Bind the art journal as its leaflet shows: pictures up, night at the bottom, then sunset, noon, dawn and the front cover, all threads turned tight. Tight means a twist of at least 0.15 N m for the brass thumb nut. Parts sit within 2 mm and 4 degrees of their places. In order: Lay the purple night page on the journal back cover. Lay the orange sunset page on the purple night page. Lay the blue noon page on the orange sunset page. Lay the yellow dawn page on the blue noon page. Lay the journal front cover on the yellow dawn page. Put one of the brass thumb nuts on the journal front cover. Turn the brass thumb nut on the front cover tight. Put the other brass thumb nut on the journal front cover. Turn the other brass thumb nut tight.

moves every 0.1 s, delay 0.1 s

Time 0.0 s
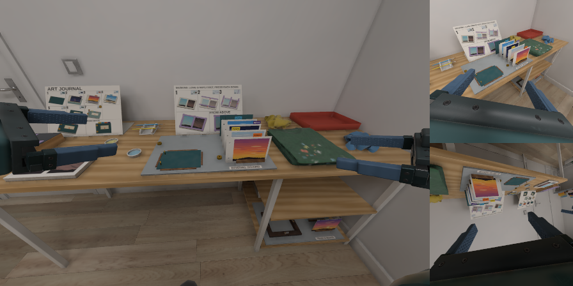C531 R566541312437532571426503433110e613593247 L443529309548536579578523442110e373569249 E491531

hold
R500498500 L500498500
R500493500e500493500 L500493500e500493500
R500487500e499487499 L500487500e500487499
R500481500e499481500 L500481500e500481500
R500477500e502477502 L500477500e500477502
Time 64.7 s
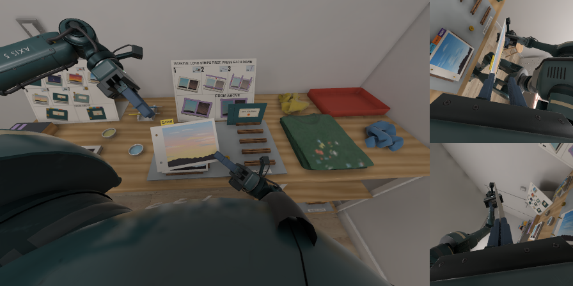C550 R499587314421460547492582557001e586605227 L453558326562568462522438425030e376530286 E522550

R498515510484505493500 L498513506516495507500
R498515510484505493500 L497513505516495507500
R498515510484505493500 L497513506516495507500
R498516510484506493500 L497512506517494507500
R498515509484506493500 L497512506517494507500
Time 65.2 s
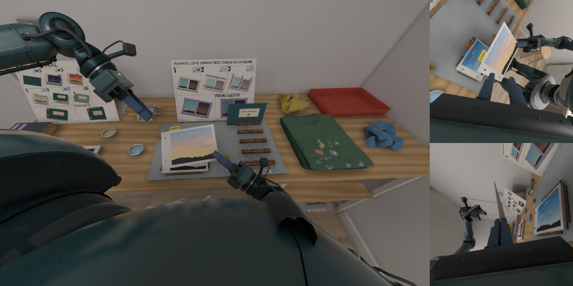C550 R498595320424488563509595529001e592601232 L452565329554584490537467413030e374517276 E522550

R498516509485505493500 L497513506516494507540
R498522513486504493500 L497519507514492507540
R496527516487504494500 L497526507513489506540e504487493
R495526515492502497500 L498534506509486505540e504490501
R496522511 L499539505506484503540e505495512
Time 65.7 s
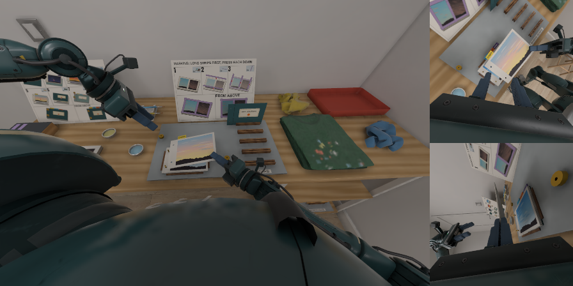C550 R496607327430515570522597502001e592597242 L450576333541588522554496416053e376509271 E522550

R498513506500500500500 L500543504503482502540
L501545504501482500540
L501545504500482500534
L500543504500482500500
L500534503501485500500
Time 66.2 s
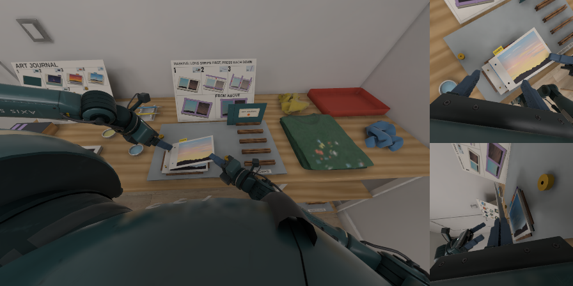C550 R495612329430515570523597501001e590598242 L450603335528588537580499440102e376522283 E522550

L500524502501489501500
L500513501
hold
hold
hold
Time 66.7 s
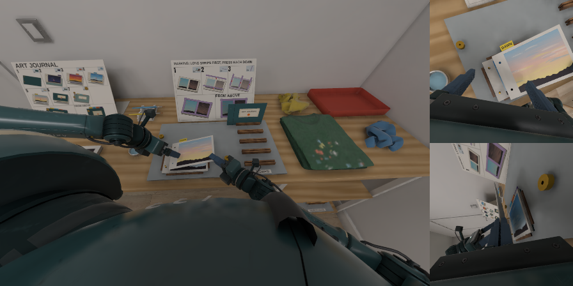C550 R495612329430515570523597502001e590598242 L450610336524588540585500448109e376529286 E522550

hold
R493502500
R486503500
R483504499499501501500
R484505499
R489505499
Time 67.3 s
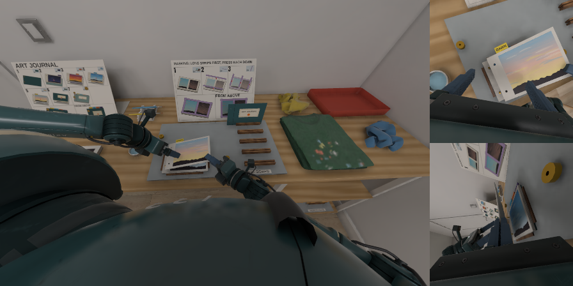C550 R489613329430515570522598500001e584602242 L450610336524588540585500448109e376529286 E522550

R494505499
R498505500
R500505500
R500506500
R500507500
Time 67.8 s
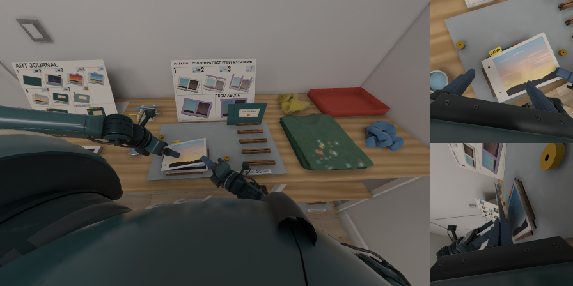C550 R487616328430515570522598501001e581603241 L450610336524588540585500448109e376529286 E522550

R500504500
hold
hold
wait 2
R500500500500500500540
R500500500500500500540
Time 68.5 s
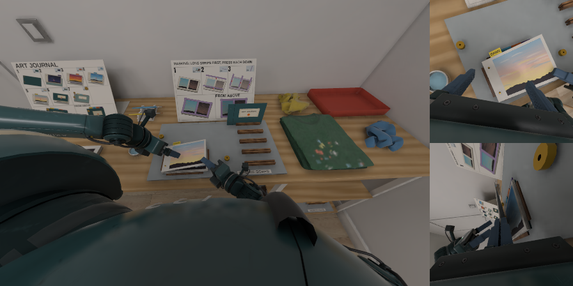C550 R487617328430515570521598501001e580604240 L450610336524588540585500448109e376529286 E522550

R500500500500500500540
R500500500500500500540
R500500500500500500540
R500500500500500500536
hold
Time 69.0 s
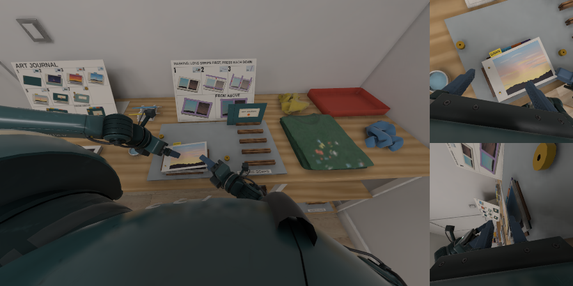C550 R487618328430515570521598501043e580604240 L450610336524588540585500448109e376529286 E522550

hold
hold
hold
hold
hold
R508502502 L507496508500504499460
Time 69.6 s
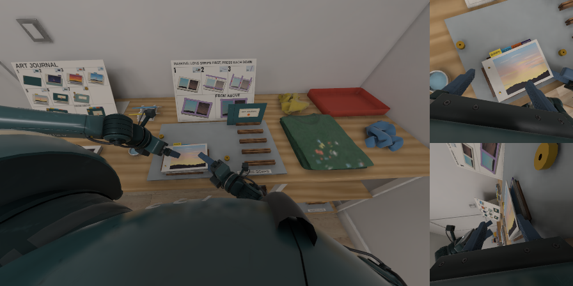C550 R487617328430514570521598501065e580604240 L451610336524588540585500447109e376529286 E522550

R516502503 L515492516500510499460
R521502504 L521489523500514500460
R521501501 L525487526500517500460
R516495488 L527486527500518499460
R511489477502500500471 L527486527501518499460
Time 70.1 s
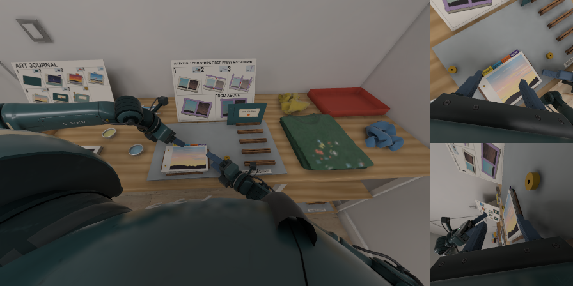C550 R496616327430515570521598501065e588601238 L462603348535588532569499427071e379545292 E522550

R509484477508498503500 L527486527501518499460
R508480483513496506500 L527486527501518499466
R508479489515495506500 L527486527501518500500
R508479491516494506500e497505484 L527486527500518500500
R508480492516495507500e494507485 L527487527500518499500
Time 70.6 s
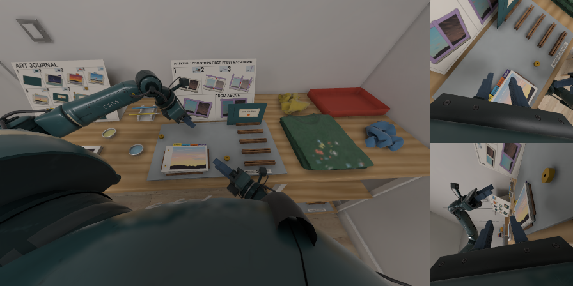C550 R501605318424490564510596527036e590603226 L478595365546587517537499407028e394562307 E522550

R508481491515495507500e493506488 L528487528501518499500
R508480492515495507500 L531487530501518499500
R508480491515495507500 L535489531501516499500
R508481491516495507500 L539494531501512500500
R508481490516495507500 L540498530501507500500
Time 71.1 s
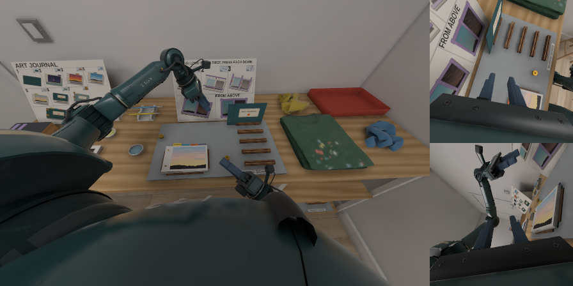C550 R505595313422465552496586552036e587605222 L495589380550587504510499400028e420563323 E522550

R509481491515495506500 L541502528501503500500
R508482491514495506500 L540505526
R506486493511496505500 L532505521
R505490495508497504500 L522504515
R502494497 L511502509501499500500
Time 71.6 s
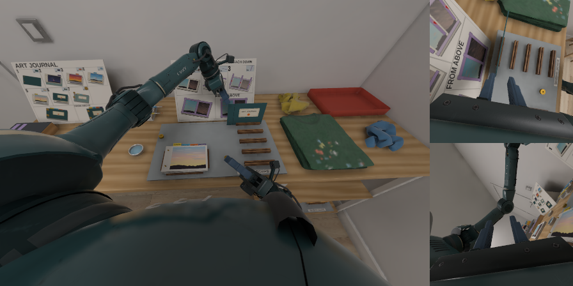C550 R509586309423447535483570569036e586606224 L513590392550587503506500400028e443558330 E522550

hold
hold
hold
R500501500501500500500
hold
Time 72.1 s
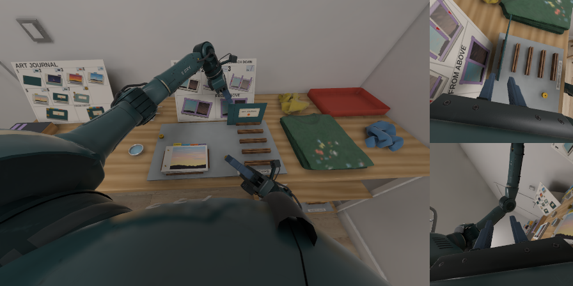C550 R509586309423446534483569570036e585606224 L514591393550587504507500400028e445558331 E522550

R500500500500500500500
hold
L501502500
L505509501
L510518502500499500500
L514524501
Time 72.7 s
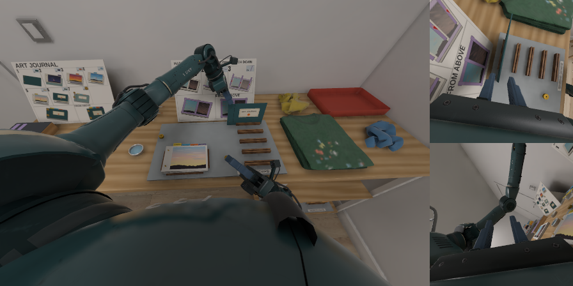C550 R509586309423446534483569570036e585606224 L517595393550586504508500400028e447559330 E522550

L515526501500499500500
L513523501
L510517500
L505508500
hold
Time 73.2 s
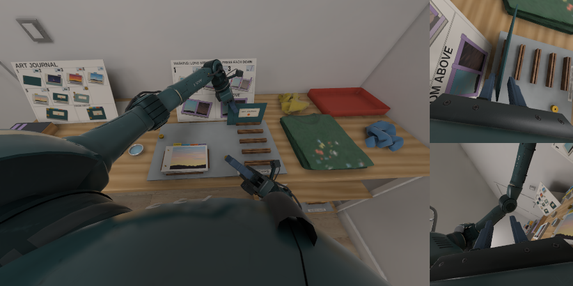C550 R509586309423446534483569570036e585606224 L523605394550586504508500400028e453561329 E522550

hold
L500500500500500500472
hold
hold
hold
hold
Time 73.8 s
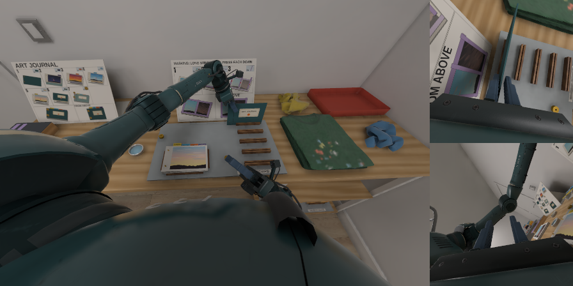C550 R509586309423446534483569570036e585606224 L523605394550587504508500400003e453561329 E522550

hold
hold
hold
L500490501
L500481501
L500478501
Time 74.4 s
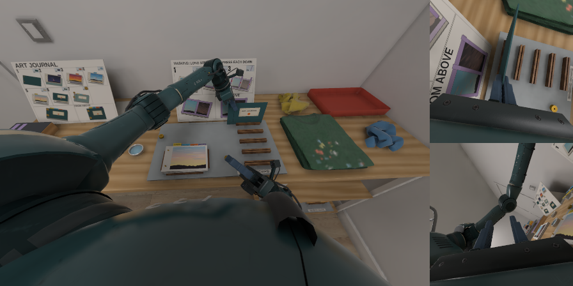C550 R509586309423446534483569570036e585606224 L523600394550587504508500400002e453560330 E522550

L500483500
L500490500
hold
hold
hold
L488494500498500500500
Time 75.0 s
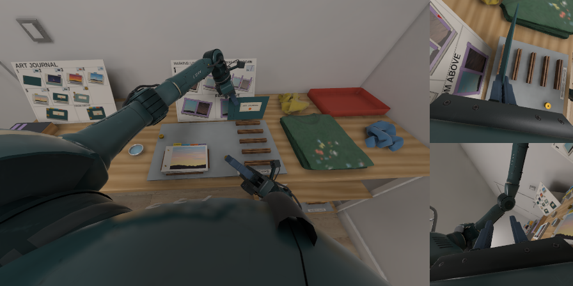C550 R509586309423446534483569570036e585606224 L523596394550587504508500400002e453558330 E522550

L475486499496500500500
L463479499495500499500
L458477498494501499500
L455475499493501500500
L455474499493500500500
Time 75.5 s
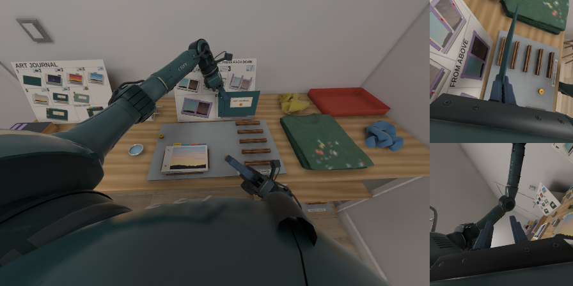C550 R509586309423446534483569570036e585606224 L506587393550586497508492401002e440554331 E522550

L455474499493500499500
L455475498493501500500
L455475496493501500500
L457476491492500499500
L462479479491499499500
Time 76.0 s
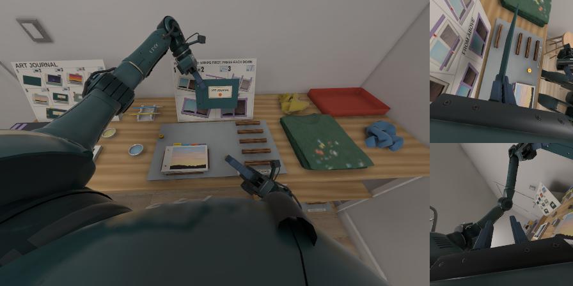C550 R509586309423446534483569570036e585606224 L481573391551585485507479403002e428547331 E522550

L470484466490498499500e460502487
L481491455489497499500e454507480
L489496448488497498500e456509478
L493498446488497498500
L494498447488496498500
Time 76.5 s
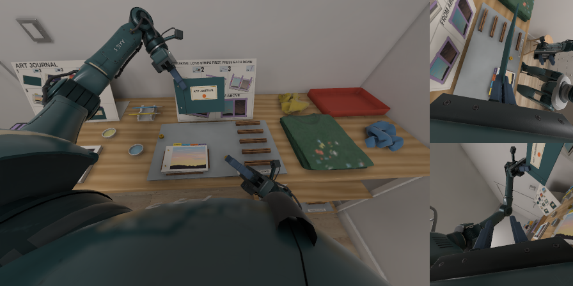C550 R509586309423446534483569570036e586606224 L468567366555578471511458410002e405550320 E522550

L494498447489496498500
L494498447489497498500
L494497447489497498500
L494497447489496498500
L494497448489496498500
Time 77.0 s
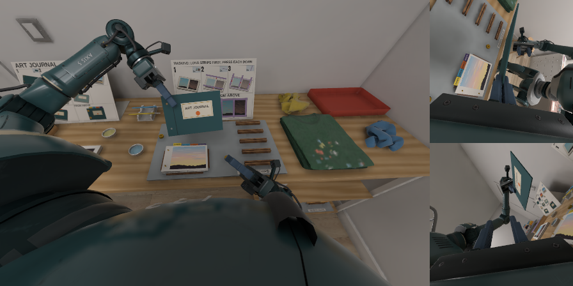C550 R509586309423446534483569570036e585606224 L465566340559571461515443419002e386547303 E522550

L494498450489497498500
L495498460491498498500
L497498472494498499500
L499499485
hold
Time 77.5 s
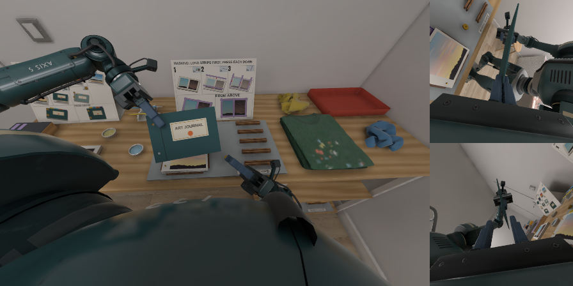C550 R509586309423446534483569570036e586606224 L463565318563563454518431430002e377535289 E522550

L501500500499500499500
hold
L500500500
hold
hold
R495494505
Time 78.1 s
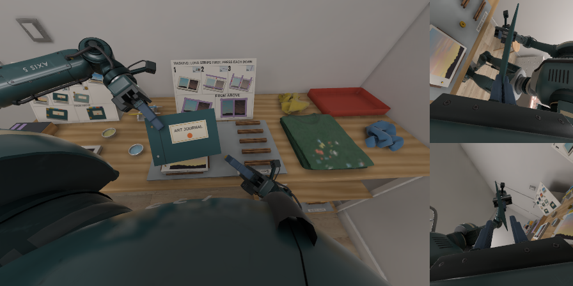C550 R509586309423446534483569570036e585606224 L463565318563562453517430430002e377535289 E522550

R490488509
R484486510
R481486509
R484488507
R488491505
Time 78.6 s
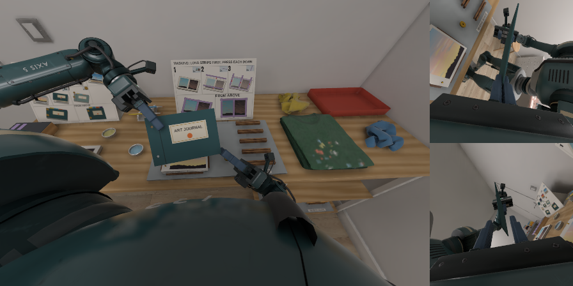C550 R502580313423446534482569570036e582606230 L463565318563562454517430430002e377535289 E522550

R494495503
hold
hold
R500501500500500500464
hold
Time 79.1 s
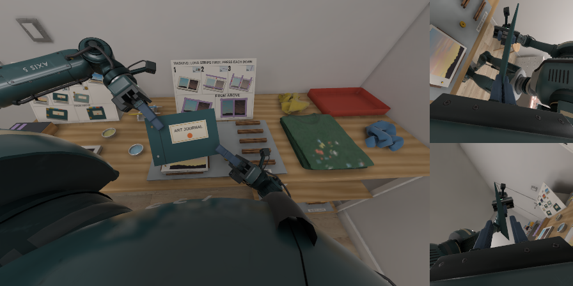C550 R499578314423446534483569570033e581606232 L463565318563562454517430430002e377535289 E522550

R500500500
hold
hold
hold
hold
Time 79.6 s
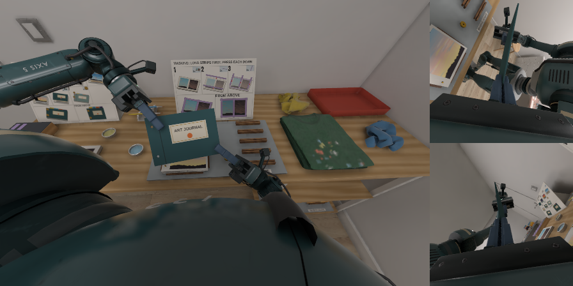C550 R499578314423446534483570570002e581606232 L463565318563562454518431430002e377535289 E522550

hold
L500500500500500500528
hold
hold
hold
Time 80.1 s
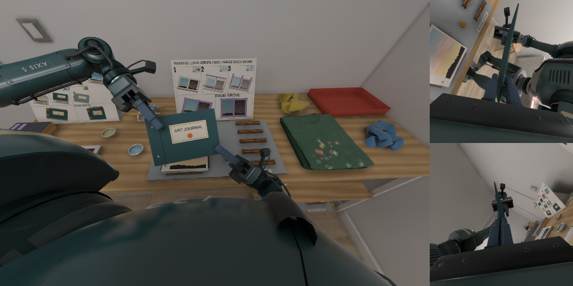C550 R499578314423447534483570570002e581606232 L463565318563563454518431430030e377535289 E522550

hold
hold
R500504497499500500500 L495495503
R501513492497501499500 L487487510
R502518494493503497500 L480483515502500501500
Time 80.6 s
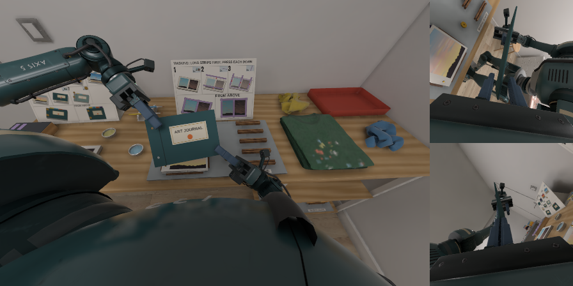C550 R500582312422449537485572567002e582606229 L459561321563563454518431430030e377535289 E522550

R502517503488504495500 L478485518506498503500
R502515509485505494500 L482493516510497505500
R503514511484505493500 L490504511514496506500
R504514511484505493500 L496512507516495507500
R504515511484505493500 L498514505516495507500
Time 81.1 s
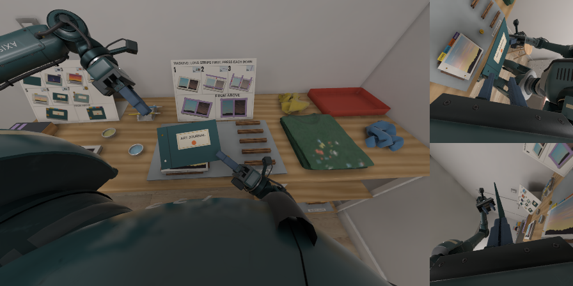C550 R501589317422470554499588547002e589604227 L452561327559576472528449419030e375529284 E522550

R503515511484505493500 L498513506516495507500
R503515510484505494500 L497513506517494507500
R504515510484505494500 L497512506517494507500
R504515510484505493500 L497512506516495507500
R503519512485505493500 L497516507515493507470
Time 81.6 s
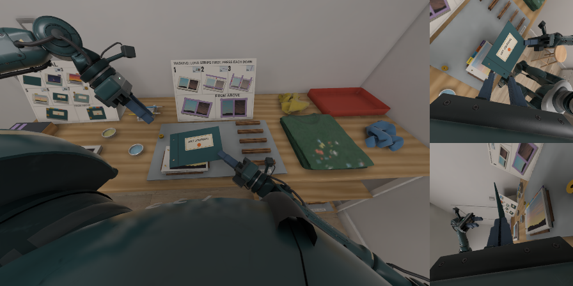C550 R503599323427502568516598514002e597597234 L451569331548588507543483411030e373520274 E522550

R501525515486504494500 L496523507514490506500
R499527515490503496500 L496532507511488505500
R497524513495502498500 L496541507507485504500
R497517509 L497547507504483503500
R499507504 L497549506502482501500
